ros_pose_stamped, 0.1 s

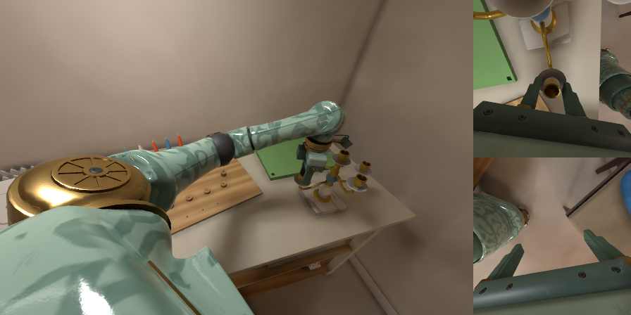R 304 -399 771, 0 0 -100, 58 -82 0, 110. L 542 219 969, -1 0 -100, -77 -64 1, 38. Base. Head 50 41. Camera 118 64 1390, 48 58 -66, 77 -64 0
right_pose: {position: {x: 0.3041, y: -0.3993, z: 0.7713}, orientation: {x: -0.953, y: -0.304, z: -0.001, w: 0.000}}
right_gripper: {position: 0.1100}
left_pose: {position: {x: 0.5419, y: 0.2193, z: 0.9687}, orientation: {x: 0.905, y: -0.426, z: -0.004, w: 0.003}}
left_gripper: {position: 0.0383}
base: {forward: 0.0000, left: 0.0000, turn_left: 0.000}
head: {pan: 0.874, tilt: 0.717}

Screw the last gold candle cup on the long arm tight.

right_pose: {position: {x: 0.3039, y: -0.3991, z: 0.7716}, orientation: {x: -0.953, y: -0.304, z: -0.001, w: 0.000}}
left_pose: {position: {x: 0.5417, y: 0.2200, z: 0.9690}, orientation: {x: 0.959, y: -0.283, z: -0.004, w: 0.003}}
base: {forward: -0.0002, left: 0.0001, turn_left: 0.001}
